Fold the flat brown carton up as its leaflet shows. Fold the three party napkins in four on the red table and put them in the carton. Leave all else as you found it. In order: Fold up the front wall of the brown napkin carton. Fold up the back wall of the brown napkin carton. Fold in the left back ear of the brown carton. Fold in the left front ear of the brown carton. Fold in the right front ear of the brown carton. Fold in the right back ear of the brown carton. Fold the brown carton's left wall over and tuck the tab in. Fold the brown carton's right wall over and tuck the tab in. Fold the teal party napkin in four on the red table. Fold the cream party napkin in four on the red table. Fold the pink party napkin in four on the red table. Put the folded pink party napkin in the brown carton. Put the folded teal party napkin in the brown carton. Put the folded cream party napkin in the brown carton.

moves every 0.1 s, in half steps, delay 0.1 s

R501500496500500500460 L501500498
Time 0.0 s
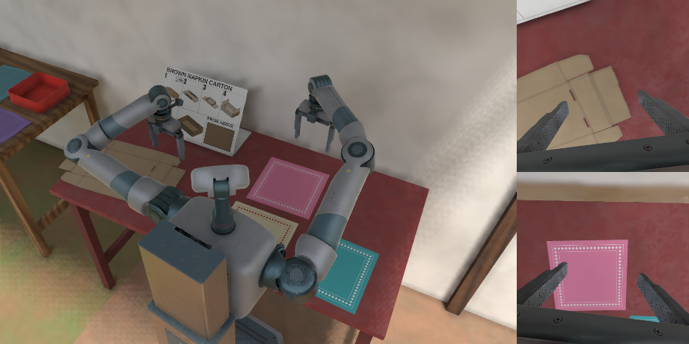C545 R560793585500600500584500445128e584739504 L417807582500600500584500445128e349775545

R504504487499508504460
R507510473499520510460
R511516460497532516475
R516520453496538520500
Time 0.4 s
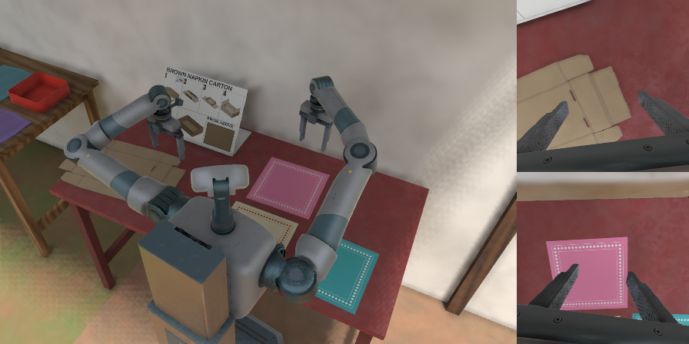C545 R561794582496600499579503438088e589740501 L417807583500600500584500445128e349775545

R516520451495540522500 L499500496
R514520450495540522500
R514520452495540522500
R514518452497542522500
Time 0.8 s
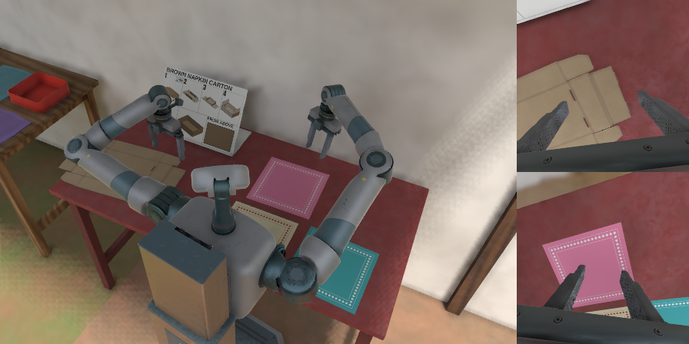C545 R564797575484599499562509422065e600743494 L417807582500600499584500445128e349775545

R514518452495542522500
R516518453495542522500
R516520453495540522500
R516520453495540522500
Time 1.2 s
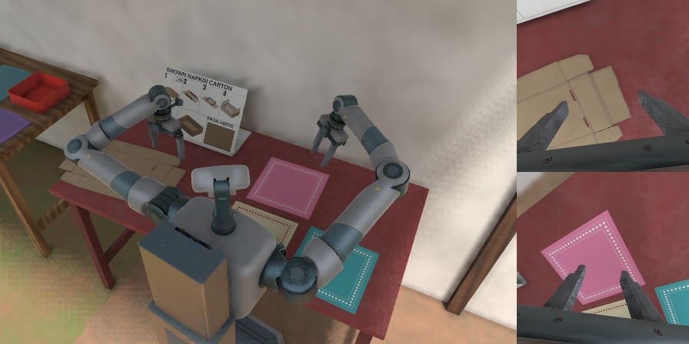C545 R566800567473596502540513410065e611747486 L417807582500600500584500445128e349775545

R516518453495540522500
R516518453495540522500e554518438
R515518454496540520500
R515518454498540520500
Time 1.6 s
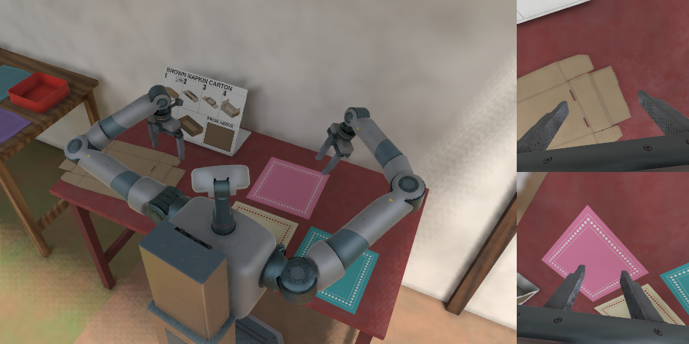C545 R568803560463593507517514403065e621750475 L417807582500600500584500445128e349775545

R517518455495540522500
R517518455495540522500
R517518455495540522500
R517518455495540522500
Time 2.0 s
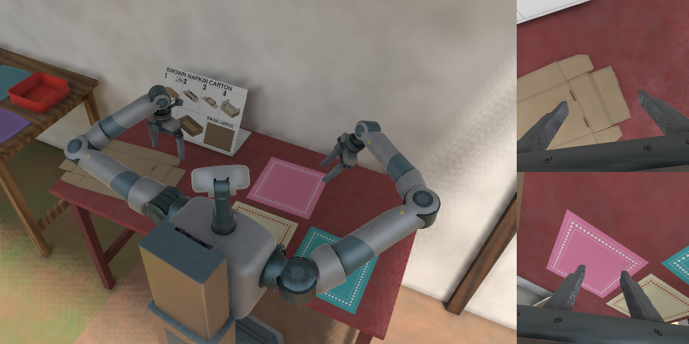C545 R571806553455588514493513401065e629755463 L417807582500600500584500445128e349775545

R519518456497540522500
R519518456497540522500
R519518456496540520500
R519518456496540520500
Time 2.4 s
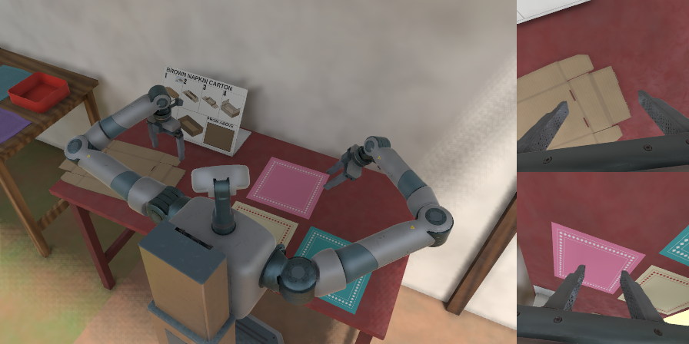C545 R574809547449583524469508405065e635759450 L417807582500600500584500445128e349775545

R518516458496540520500e525512418
R520518458495540522500
R516514465496532518500
R509510478498520512500
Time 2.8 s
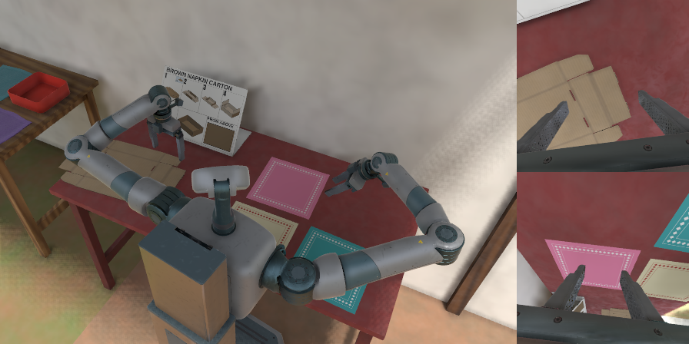C545 R577811540446578533448501414065e639762437 L417807582500600500584500445128e349776545

R504504489
hold
hold
hold
hold
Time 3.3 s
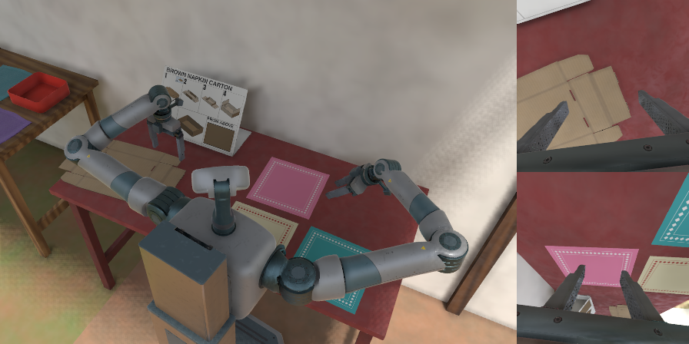C545 R577812539446576535445500416065e640762434 L417807582500600500584500445128e349775545

hold
R501502496
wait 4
L501502496
hold
L503504497499500497500
L507508498499500496500
L509510497498502493500
L511512497498502493500
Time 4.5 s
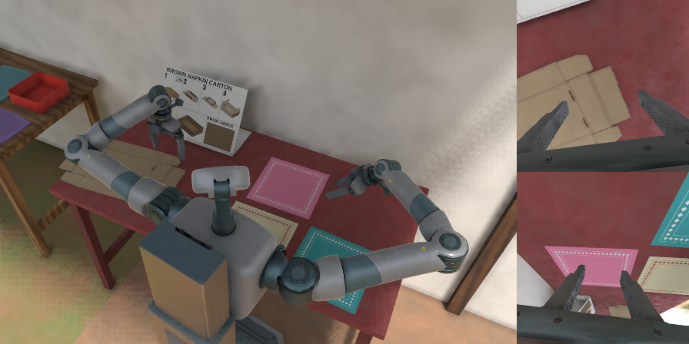C545 R578812539446576535445500416065e640762434 L417808582501600499584499445128e349777545

L514514496496502492500e501516503
L518518496497502491500e503520503
L525520496496504488500e506526506
L528522497496506486500e508526507
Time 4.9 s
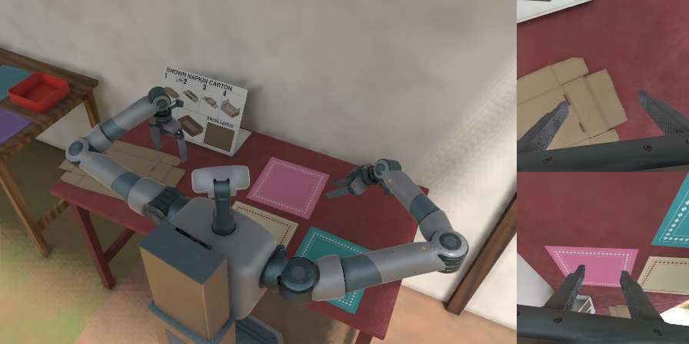C545 R578812539446576535445500416065e640762434 L420810582506600497583494444128e349781546

L533522496496506486500e511528510
L539522496495506484500e511530510
L546522496495508484500e515532513
L552522496496510482500e520534517
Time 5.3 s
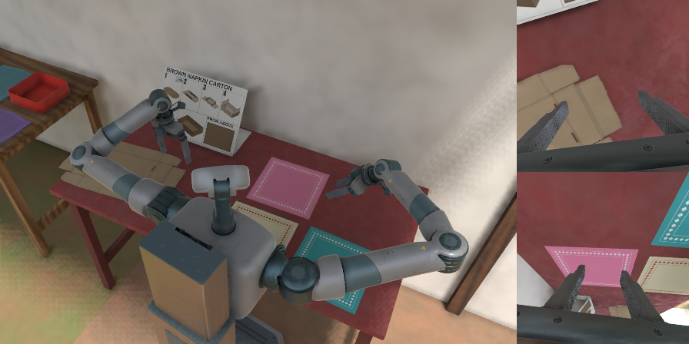C545 R578812539446576535445500416065e640762434 L425814582514599494580485442128e351787547

L558522496496510482500e525538521
L565520494494512481500e528542524
L571518494494514481500e538542532
L578516492494516479500e542542533
